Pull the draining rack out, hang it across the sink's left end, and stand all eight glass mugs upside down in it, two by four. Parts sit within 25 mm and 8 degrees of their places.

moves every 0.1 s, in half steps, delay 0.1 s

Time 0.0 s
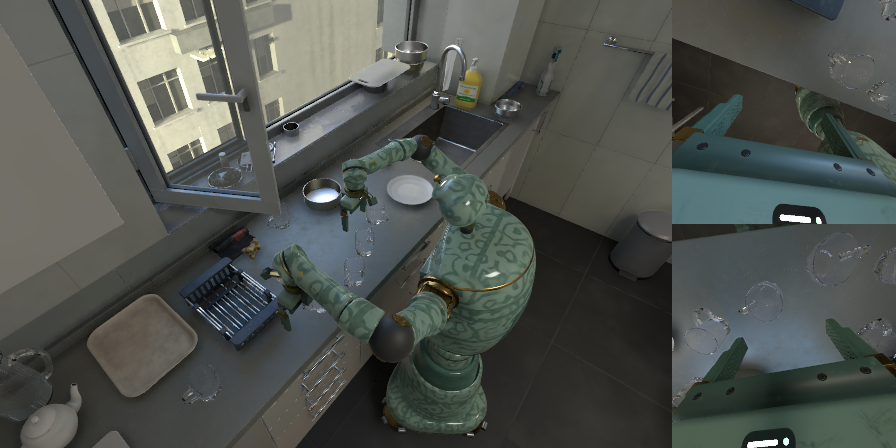C545 R509732491499600500444500417110e570683531 L469723389501600500556500583110e523669341

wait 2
R500502500e500496500 L500502500e496494496
Re500492500 Le493488495
Re500488500 Le493484493
R502500500e502486502 Le491482493
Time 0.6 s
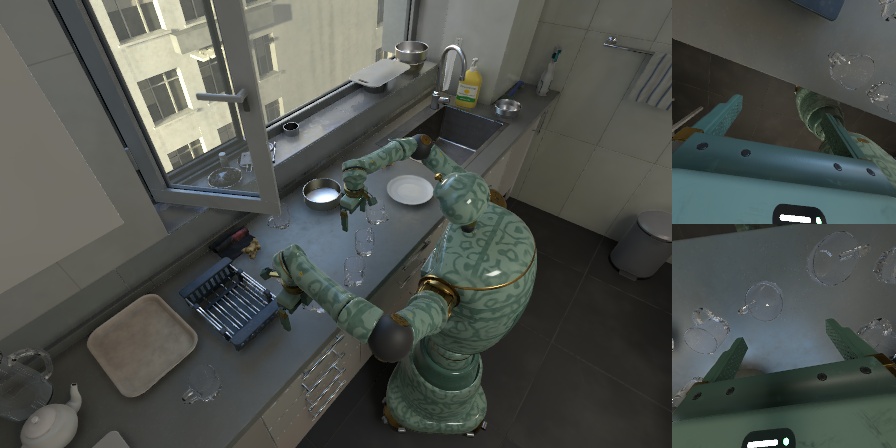C545 R509732491499600500444500417110e570681531 L469723389501600500556500583110e521667340

Re502486502 Le491482493
R502500500e502486500 L502498500e493484495
R502498500e502490500 Le496486496
Re500494500
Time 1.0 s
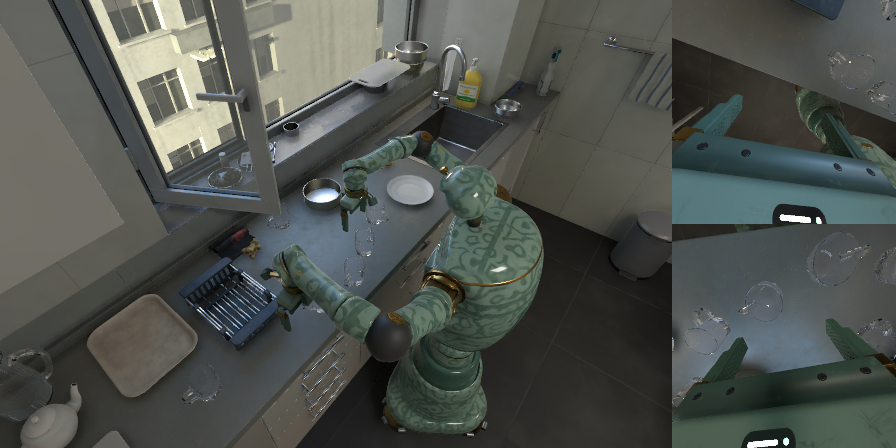C545 R509732491499600500444500417110e570678531 L469723389501600500556500583110e520663338

L500498500
hold
hold
hold
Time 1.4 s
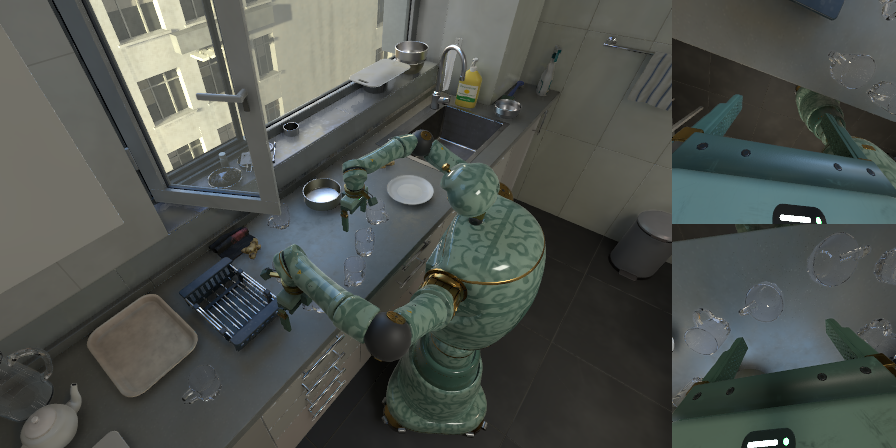C545 R509732491499600500444500417110e570678531 L469723389501600500556500583110e520662338

hold
B501501501
B503507507
B507517515
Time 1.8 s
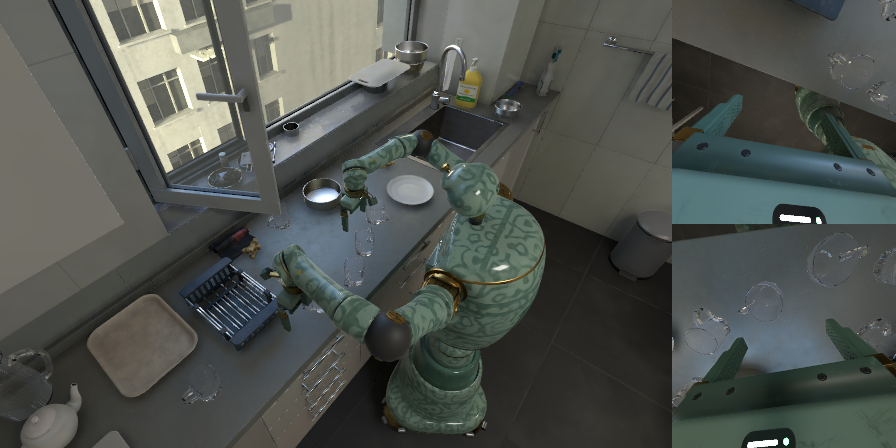C545 R508732490499600500445499417110e568678530 L468723388500600499555500584110e520662337

B511527524
B514536532
B516543539
B519550544
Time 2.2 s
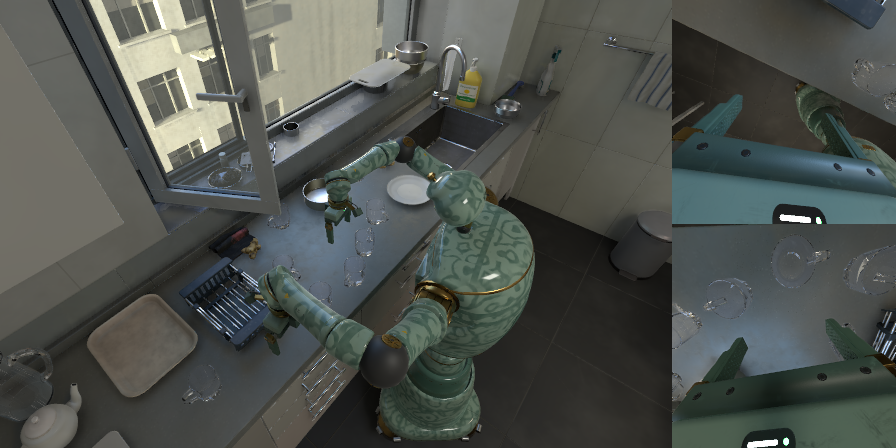C545 R489732470499600500453499412110e546678516 L459723365501600500547500588110e516662320

B521555549
B522558552
B522561554
B522561554
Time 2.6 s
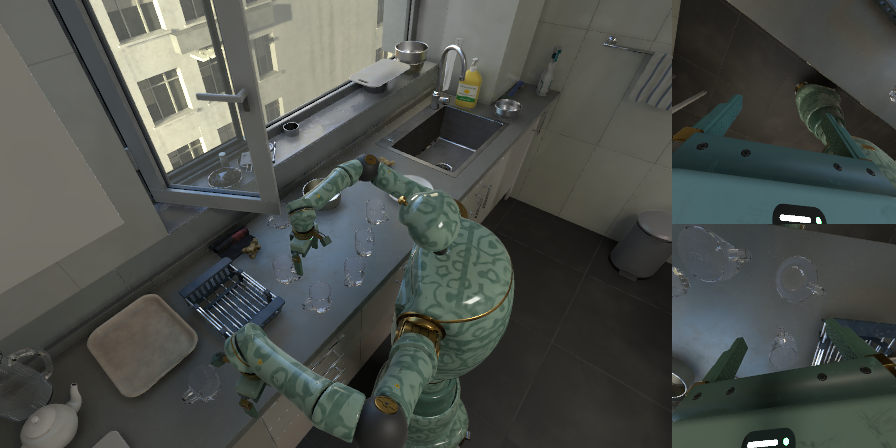C545 R462732434499600500468499405110e511678489 L449723326501600500532500595110e512662290

B522560553
B521557551
B520552547
B518545541
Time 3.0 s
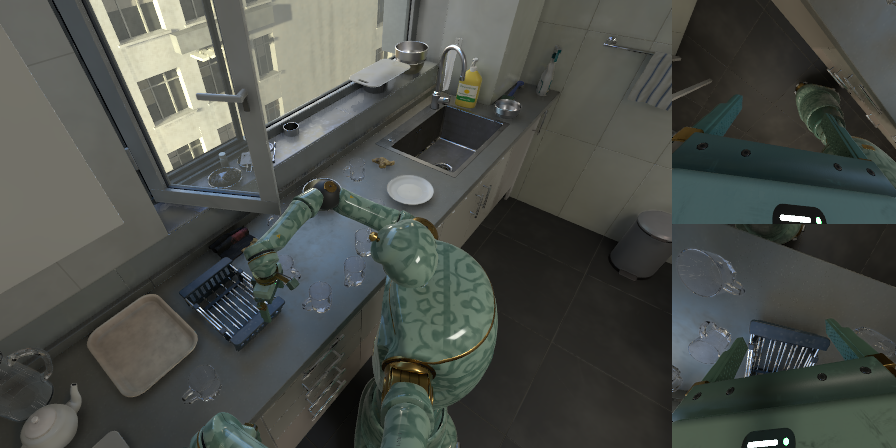C545 R440732390499600500485500401110e481678456 L446723281501600500515500599110e514662260

B515538534
B512530526
B508520518
B504511510
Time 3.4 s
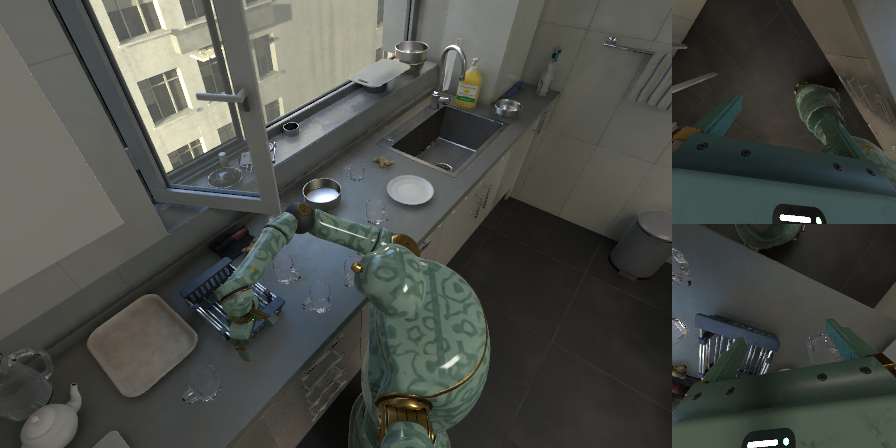C545 R433732371499600500491500400110e467678437 L447723263501600500508499600110e517662244

hold
hold
hold
hold
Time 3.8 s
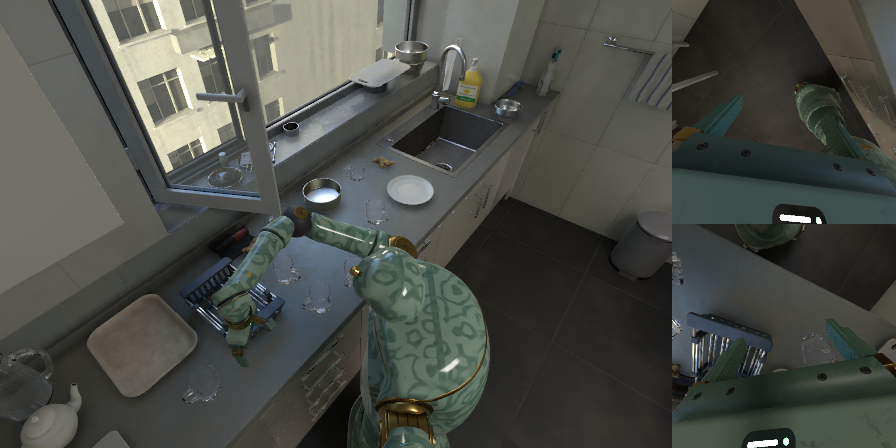C545 R433732371499600500492499400110e467678436 L448723263501600500508500600110e517662243

hold
hold
hold
hold
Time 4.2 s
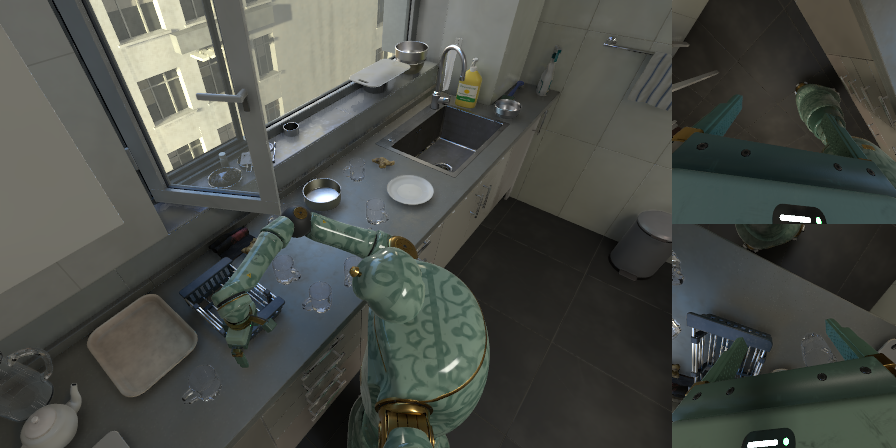C545 R433732371499600500492500400110e467678436 L447723263501600500508500600110e517662243

L502500498
L505502493502500500500
L511504487506500501500
L516508482508502503500
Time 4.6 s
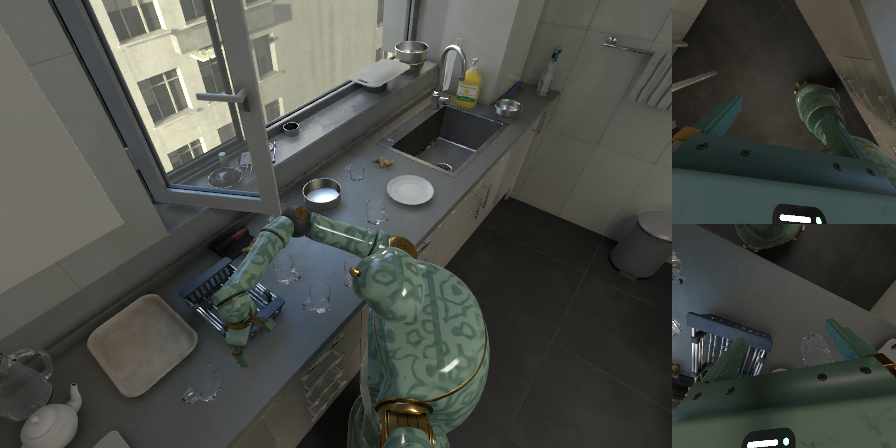C545 R433732371499600500492499400110e467678436 L448724261500600502508498600110e519664242

L520516480510504503500
L520522480512504501500
L520528484516506500500e523554470
L519534494518512502500e521570466
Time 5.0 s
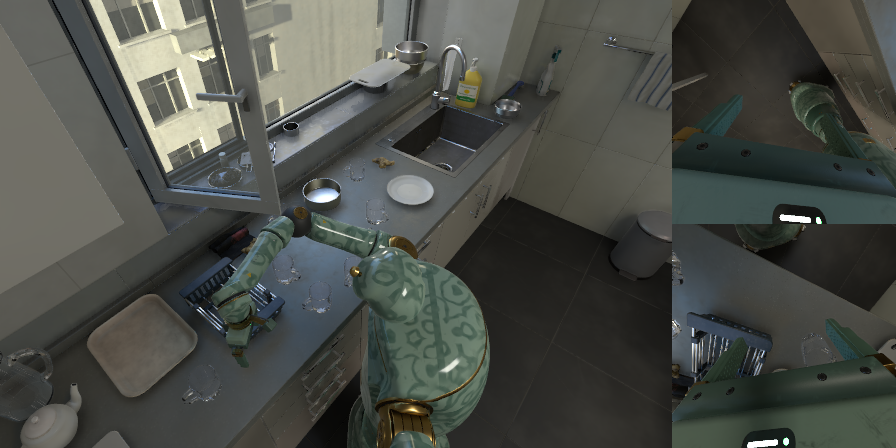C545 R433732371499600500492499400110e467678436 L453728257499599512511488599110e525674235

L515540505519518504500e513576469
L508544517519522504500e501580474
L499544532521528504500e486582479
L491542547519534506500e474584485
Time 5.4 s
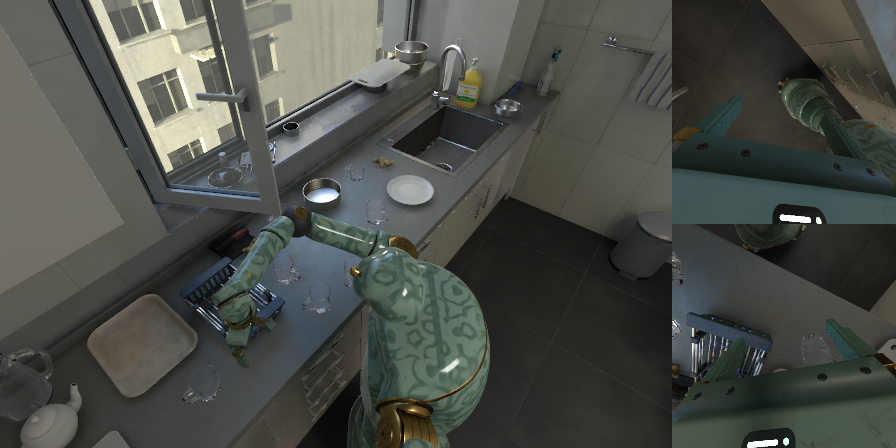C545 R433732371499600500492500400110e467678436 L454739262499595530532472591110e525692229

L484538560517538506500e459582490
L479530570513544509500e446570499
L476520577509548511500e434560505
L474510583505548512500e427546513
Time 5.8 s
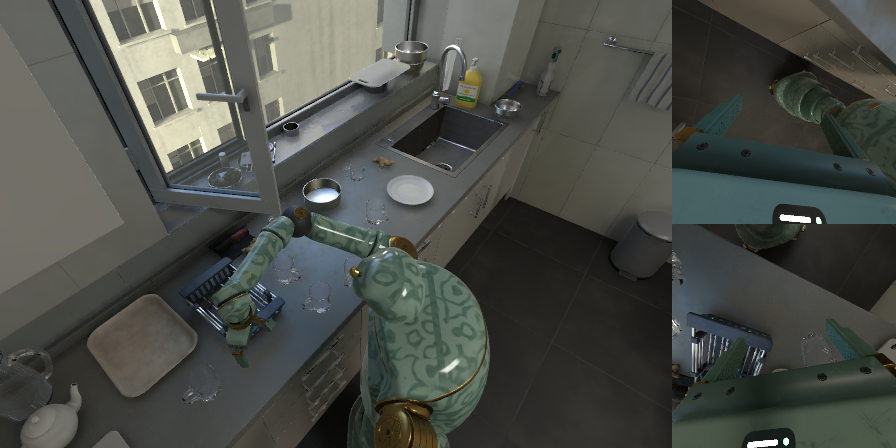C545 R433732371499600500492500400110e467678436 L450745276504593538559468574110e514708229

L474502583499550512500e424526520
L478494579495550515500e422512526
L481488572493546515500e427502530
L482484564491542513500e435492529
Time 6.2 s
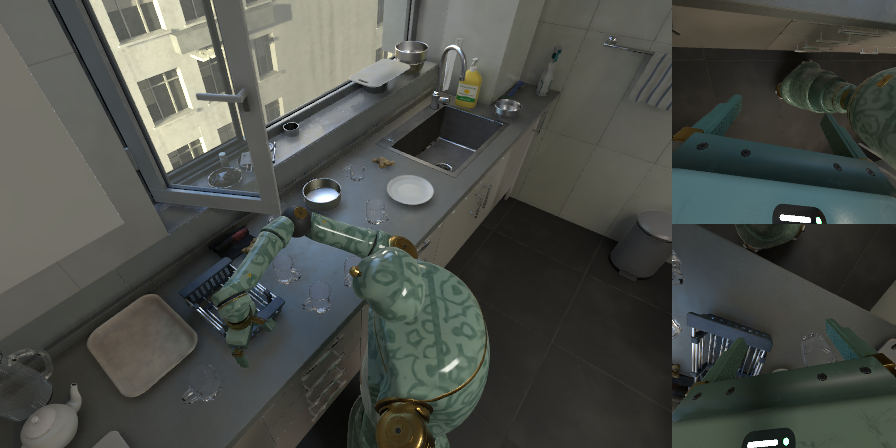C545 R433732371499600500492500400110e467678436 L444744293508594533585476547110e497712234

L485484554489538513500e441482530
L490484543489532513500e456478525
L493484535489526511500e464480522
L495486527491522509500e470484519
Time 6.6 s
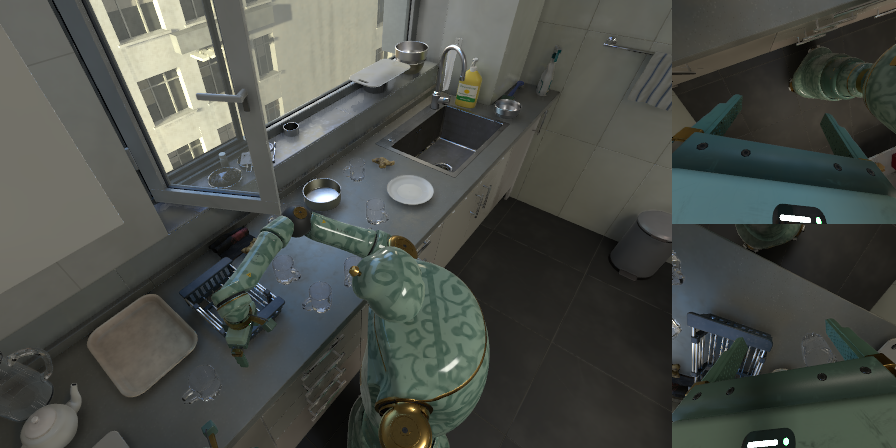C545 R433732371499600500492500400110e467678436 L442741303506597522596488525110e486708240

L496490519493514507500e479488514
L497494508496508502500e492492505
L500498502
hold
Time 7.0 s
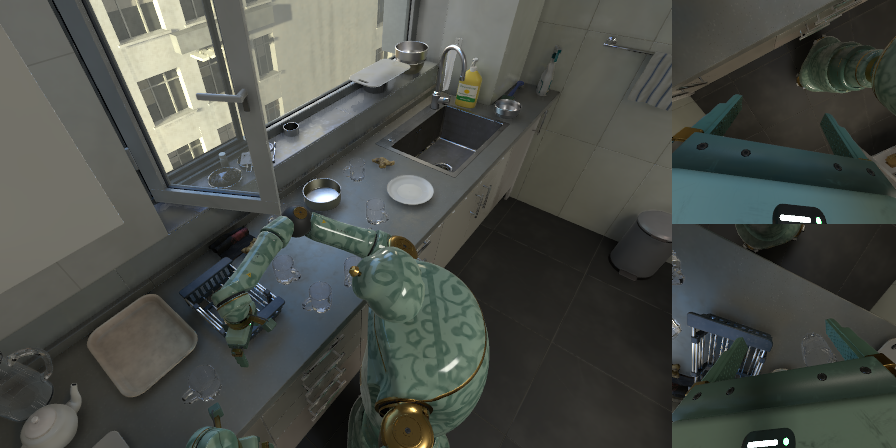C545 R433732371499600500492500400110e467678436 L441740306506598518598491517110e483706242

hold
hold
R495500509498506500460 L499500512500502502460
R488502521496516502460 L499500526500506502460
R476508539494528503473 L495500547502512500464
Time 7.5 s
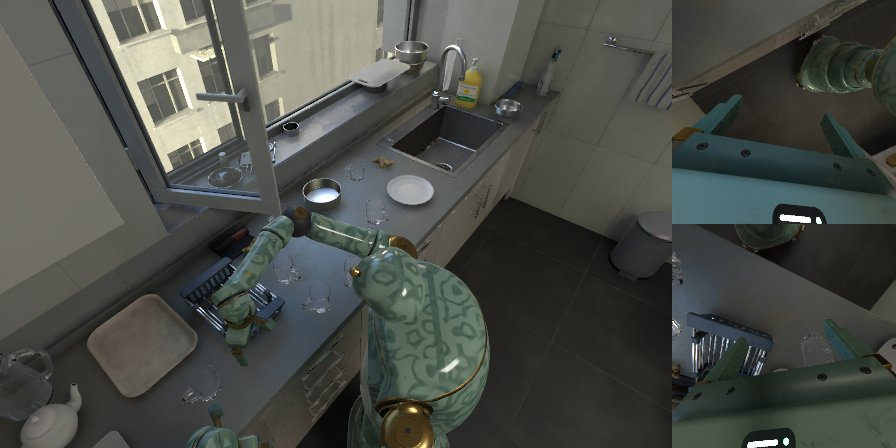C545 R432732372499600499488499401075e467678438 L441740307505598519598492516084e481706244

R463510554492538503500 L491502565502516500500
R454512565490546505500 L488504580502518502500
R449512571489552507500 L487504588504522504500
R447512574489554507500 L487502592504524502500
